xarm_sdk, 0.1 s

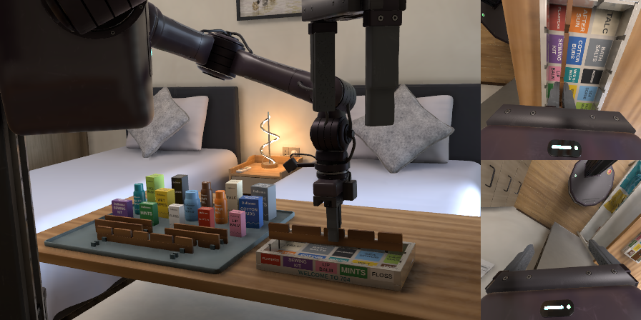R 290 -386 404, 0 0 -100, 0 100 0, 110. L 494 173 83, 2 -2 -100, 62 78 0, 5. Base. Camera 105 -828 448, 19 96 -19, 98 -20 -4
right.set_servo_cartesian([290.3, -385.8, 403.7, 179.9, -0.1, 180.0])
right.set_gripper_position(850)
left.set_servo_cartesian([493.8, 172.5, 82.8, 180.0, 1.6, 141.5])
left.set_gripper_position(40)
base.move(0.0, 0.0, 0.0)

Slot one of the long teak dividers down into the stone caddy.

right.set_servo_cartesian([290.1, -385.4, 403.8, 179.9, -0.1, 180.0])
left.set_servo_cartesian([494.4, 173.5, 75.4, 179.9, 1.7, 141.5])
left.set_gripper_position(0)
base.move(-0.1, 0.1, 0.0)
